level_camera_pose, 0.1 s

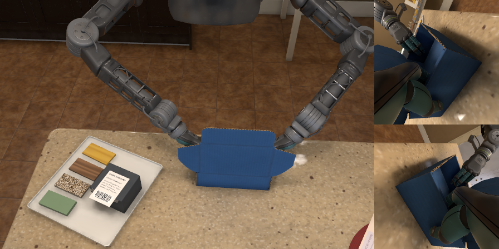R 13 1112 830, 2 87 -50, 100 0 4, 4, tips 15 40 123, 23 60 124, 5 58 124, -10 43 56. L 255 1111 807, -5 86 -50, 99 -1 -11, 4, tips 15 -43 124, 23 -63 123, 6 -62 124, -10 -43 56. Base. Camera 1150, -1 74 68, 100 2 0
R503778458502587450600500504004t500500500i500500500m500500500r500500500 L564778452495586450599499489004t500500500i500500500m500500500r500500500 B500500500

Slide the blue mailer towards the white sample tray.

R504778457502587450600500504000t502523490i499493497m500490495 L563778452495586450599500489000t503475488i499505499m499510496r500501500 B555500500
